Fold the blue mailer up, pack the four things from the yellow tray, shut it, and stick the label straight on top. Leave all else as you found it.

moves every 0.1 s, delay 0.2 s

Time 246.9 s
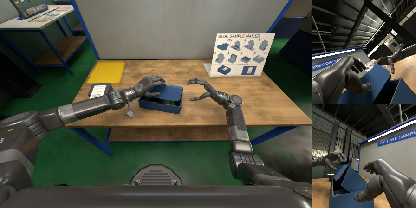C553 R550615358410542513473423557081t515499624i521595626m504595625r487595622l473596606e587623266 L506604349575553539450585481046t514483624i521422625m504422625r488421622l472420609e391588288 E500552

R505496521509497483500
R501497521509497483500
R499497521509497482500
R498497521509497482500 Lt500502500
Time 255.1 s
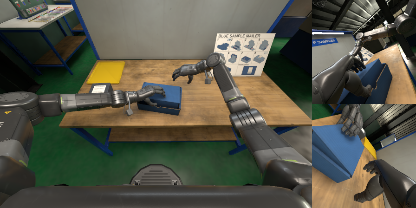C553 R541620385490594531403484517081t515498624i521595625m504595625r487595622l473596606e585597296 L505621346566574516435566463054t515488622i521419625m504419626r488418622l473417609e394574297 E500552

hold
hold
hold
hold
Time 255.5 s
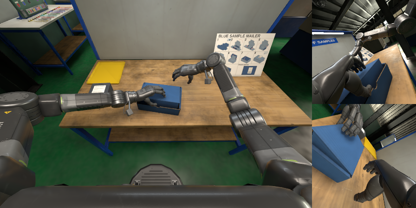C553 R541620385490594531403484517081t515498624i521595625m504595625r487595622l473596606e585597296 L505621346566574516435566462054t515488622i521419625m504419626r488418622l473417609e394574297 E500552

hold
hold
hold
Lt503510499
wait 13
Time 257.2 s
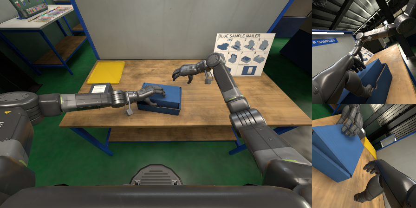C553 R541620385490594531403484517081t515498624i521595625m504595625r487595622l473596606e585597296 L505621346565574516435566462054t515488621i521419625m504419626r488418622l473417609e394573297 E500552

hold
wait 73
L500496498t500508502i500502500m500501499r500502500l500501500
L500490497t500500503i500504500m500503499r500506500l500506500
L499488494t500495503i500502500m500500499r500497500l500497500
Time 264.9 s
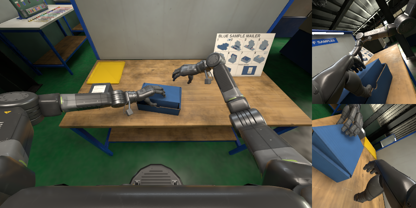C553 R541620385490594531403484517081t515498624i521595625m504595625r487595622l473596606e585597296 L505621346566574516435566462054t515488621i521419625m504419626r488418622l473417609e394573297 E500552

L498490490t499497501i500496500m500496500
L497494483
L497498479t499502500
L498499484i500498500
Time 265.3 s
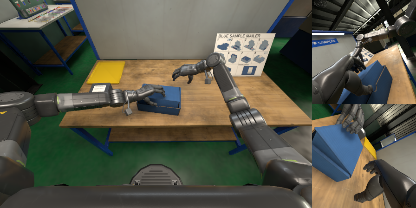C553 R541620385490594531403484517081t515498624i521595625m504595625r487595622l473596606e586597296 L504618345566574516435566462053t516488625i521421625m504419625r488418622l473415610e392573295 E500552

hold
hold
L500499499
hold
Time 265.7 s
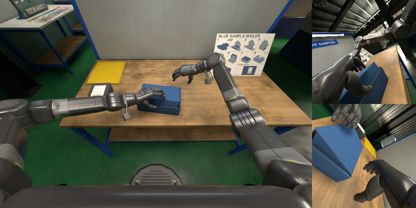C553 R541620385490594531403484517081t515498624i521595625m504595625r487595622l473596606e586597297 L503618339566574516435566462058t515490625i521417625m504416625r488416622l473414609e389576292 E500552

L500502500500498497500
L500509502500494492500
L498517502499492492500
L497522500498495497500
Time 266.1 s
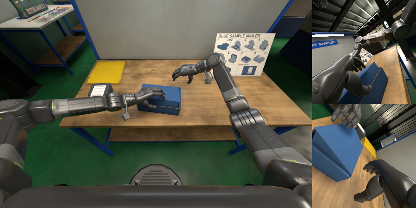C553 R541620385490594531403484517081t515498624i521595625m504595625r487595622l473596606e585597296 L503618339567573516436567462059t515490625i521417625m504416625r488416622l473414609e389577291 E500552

L498521499498499502500
L499519500499501504500
L500516501500501504500m500501501
L500515500500500504500
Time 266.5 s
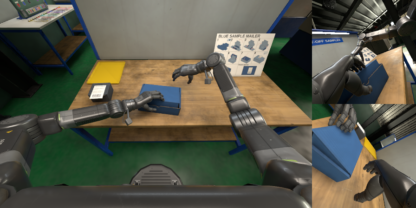C553 R541620385490594531403484517081t515498624i521595625m504595625r487595622l473596606e586597297 L503624340570569520443570456059t515490625i521416625m504416625r488416622l473414609e390589286 E500552

L500511499
L500505499m500502500
hold
hold
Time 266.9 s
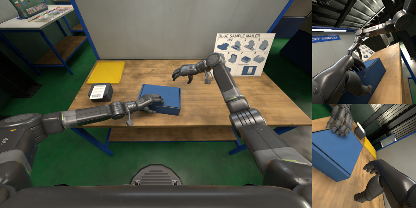C553 R541620385490594531403484517081t515498624i521595625m504595625r487595622l473596606e585597296 L503631340566573519439567457059t515490625i521416625m504415626r488416622l473414609e391589287 E500552

R500499495499500499500t500502500i500497500m500497500r501498500l500498501 L496484489500499501500t500498500i500503500m499501500r500503500l500502500
R499499491498500499500t500508500i500492500m500492500r501492500l500493503 L489470480501497500500t500492500i500508500r500508500l500507500
R499497488497500498500t500511500i500488500m500488500r500489500l500489503 L475467480503492500500t500488500i500512500r500512500l500511500
R499495488496499498500t500511500i500488500m500488500r500489500l500489502 L461479486504486500500t500489500i500512500r500512500l500510500
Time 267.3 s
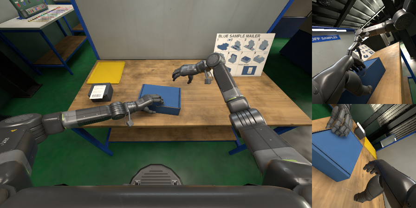C553 R541620385490595531403484518081t515499624i521594625m504595625r487595622l473596607e586597296 L502630339566573519439566456058t515490625i521417625m504416626r488416622l473414609e390589286 E500552

R499494489496499498500t500511500i500488500m500488500r500488500l500488500 L451487493505482500500t500499500i500501500m501503500r500503500l500503500
R499494490496500499500t500510500i500488500m500488500r500488500l500490499 L448490496506481500500t501490498i500504499m501508499r500502500l500503500
R499495491497500499500t500510500i500489500m500488500r500488500l500490500 L448491497506481500500t500497500i500502500m500505500r500502500l500503500
R499496491497500498500t500510500i500495500m500494500r500494500l500495500 L449493497506481500500m500508500
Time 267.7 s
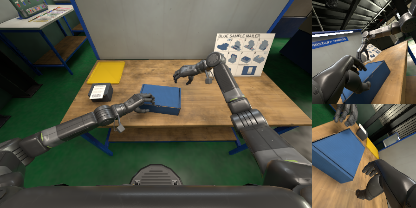C553 R541619380493596526402488517054t515511625i521580625m504580626r488581622l473582610e587597296 L489621335562572532446568450041t515479625i521429625m504417626r488429622l473425610e381599265 E500552

R499497490497499498500t500499500m500499500r500496500l500496500 L449496499506480500500
R499498490496499498500t501507499i500494499m500497499 L450500501506480500500m500505500
R499499490496500499500t500502500i500498500m500498500 L451504503506480500500t500499500
R499500490496500499500t500506499i500498499m500498499 L451507504506480500500t501489497i500506499m500503499
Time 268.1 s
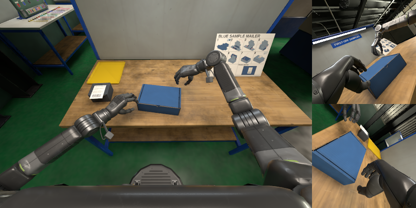C553 R540618377495597522402491518034t515522625i521570625m504570626r488571622l473572609e588597296 L468618335550569552460572444032t515476625i521431625m504426626r488431622l473428610e380606241 E500552

R500501490496500498500t501514497i500494499m500496499 L450508504506480500500t500499500i500501500m500503500
R500501490496499498500t500501500i500501500m500500501 L450508504506480500500t500502500i500499500
R499500490497499498500m500501501 L451508505506480500500
R499501490497499498500 L452509507506480500500m500501500
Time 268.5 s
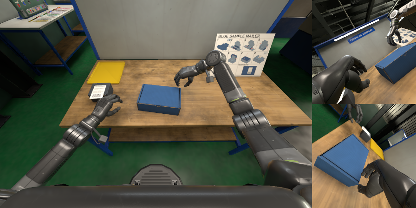C553 R540618373496599517402493518024t515528624i521566625m504568625r488569622l473571609e588597296 L448620337534564568475576441023t516470623i521434625m504430625r488431622l473428610e387613222 E500552

R499503490496500498500 L452511511506480500500
R500504490496500498500 L453513514506480500500
R500506489496500498500 L454514518506480500500
R499507490496500498500 L457514519506482500500
